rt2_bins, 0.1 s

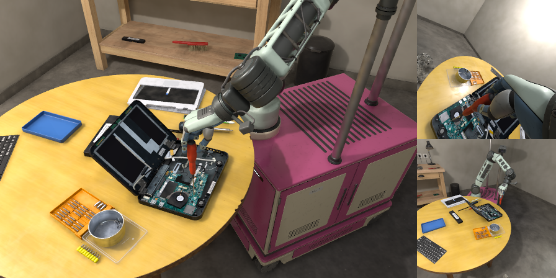R 693 311 976, 9 -8 -99, 91 -40 11, 6, tips 14 33 104, 16 62 108, 5 42 54, -8 32 49, -18 32 45. Camera 916 862 1523, -32 -68 -66, -91 42 0

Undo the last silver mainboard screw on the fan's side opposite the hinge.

0 128 130 124 128 128 103 255 128 128 128 128 128 128 128 128 128 128 128 128 128 128 128
